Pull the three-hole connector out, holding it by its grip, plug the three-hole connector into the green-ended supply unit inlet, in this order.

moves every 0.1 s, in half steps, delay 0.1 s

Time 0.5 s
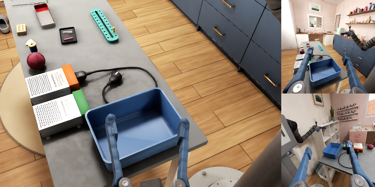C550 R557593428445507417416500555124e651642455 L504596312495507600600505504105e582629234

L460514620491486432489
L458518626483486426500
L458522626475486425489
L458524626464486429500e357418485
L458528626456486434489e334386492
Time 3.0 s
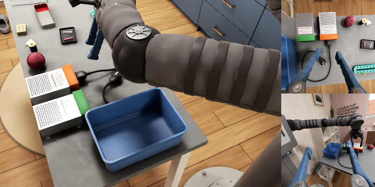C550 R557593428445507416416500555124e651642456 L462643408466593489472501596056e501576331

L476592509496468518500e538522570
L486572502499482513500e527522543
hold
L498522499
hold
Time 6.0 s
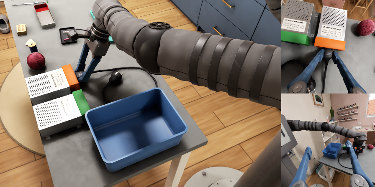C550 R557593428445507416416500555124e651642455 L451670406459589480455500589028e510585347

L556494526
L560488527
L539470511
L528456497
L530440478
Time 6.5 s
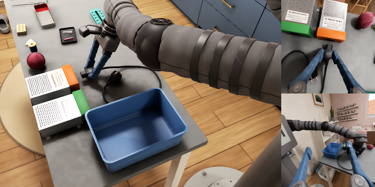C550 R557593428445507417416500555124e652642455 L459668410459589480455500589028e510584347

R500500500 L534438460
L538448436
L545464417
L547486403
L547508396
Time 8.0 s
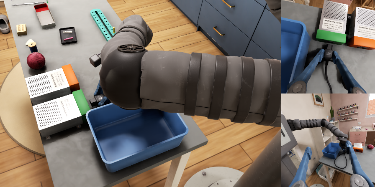C550 R557593428445507417416500555124e651642455 L471670379460589480455500589028e498576317

hold
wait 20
L496500498
L491500496
L487500494
L487500494
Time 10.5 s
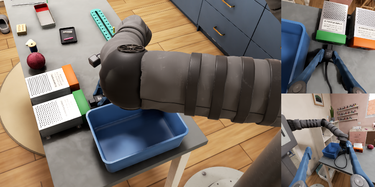C550 R557593428445507417416500555124e651642455 L470670379460589480455500589028e498576317

L487500494
L487500494
L487500494
L487500494
L485498493
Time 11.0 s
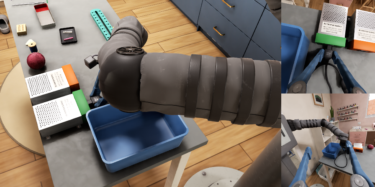C550 R557593428445507417416500555124e651642455 L468670378460589480455500589028e497576316

L482498492
L478498490
L476498489
L478498490
L475498488
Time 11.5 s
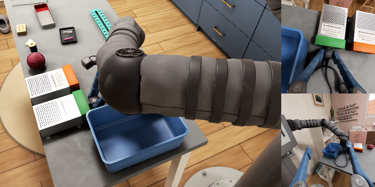C550 R557593428445507417416500555124e651642455 L467670377461590480455500589028e497576315

L471498487
L469498486
L465500484
L462500483
L460500482
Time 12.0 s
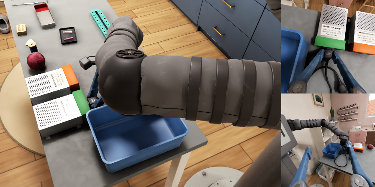C550 R558593428445507417416500555124e651642455 L466670377461590480455500589028e497576314

L498500499500500500500
L498500499499500502500
hold
hold
R500500500
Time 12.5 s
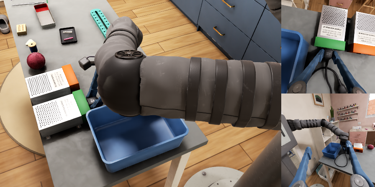C550 R557593428445507416416500555124e651642456 L465670377461590480455500589028e497576314

L499500497
L499500497499500502500
L498498499498500504500
hold
L500498500
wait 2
L500498500499500502523
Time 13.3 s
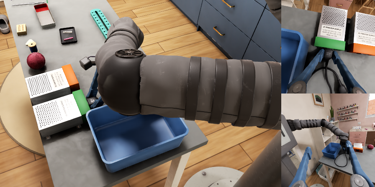C550 R557593428445507417416500555124e651642455 L465670376460589480455500589028e497576314

hold
hold
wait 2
L500502500500500500500
L502496501
L509480504
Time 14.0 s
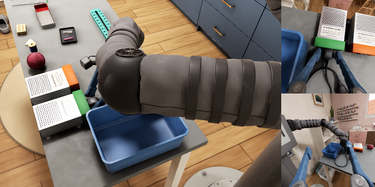C550 R557593428445507417416500555124e651642455 L465670377459589479455500589051e497576315

L520458509
L534428518
L545404523
L551388528
L550390525
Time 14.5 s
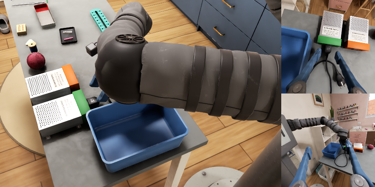C550 R557593428445507416416500555124e651642455 L471657380459589480455500589051e497570315

L544406520
L533430515
L520460509
L509482504
hold
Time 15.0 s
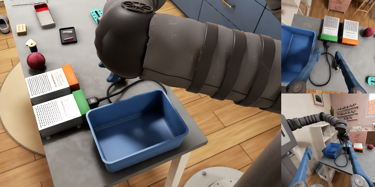C550 R557593428445507416416500555124e651642455 L478641383459589480455500589051e498558317

hold
hold
hold
hold
hold
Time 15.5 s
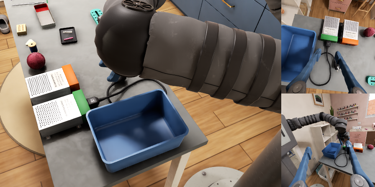C550 R557593428445507417416500555124e651642455 L479641383459589479455500589051e498558317

hold
hold
hold
hold
hold
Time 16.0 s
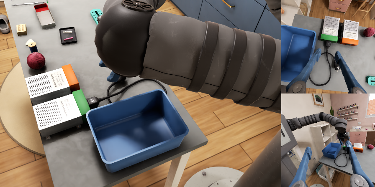C550 R557593428445507417416500555124e651642455 L479641383459589479455500589051e498558317

done
